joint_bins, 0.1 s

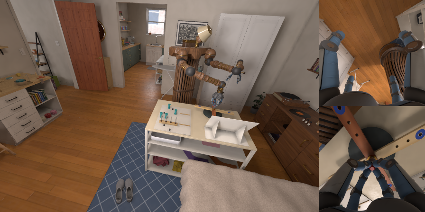R joints 22 93 -109 97 92 -71 99, 634 -4 944, 0 0 -100, 90 -43 0, 13, tips 0 -16 178, 17 0 178, 0 17 178, -16 0 178. L joints 6 86 85 126 -91 -95 30, 250 666 1079, 0 0 -100, 95 -31 0, 195, tips 0 110 179, 110 0 179, 0 -110 179, -110 0 179. Torso joints 359. Base. Camera 1699 -1247 1790, -78 34 -53, 37 93 6

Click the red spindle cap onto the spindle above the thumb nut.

128 128 128 128 128 128 128 0 128 128 128 128 128 128 128 128 128 128 128 128 128 128 128 128 128 128 128 255 128 128 128 128 128 128 128 128 128 128 128 128 128 128 128 128
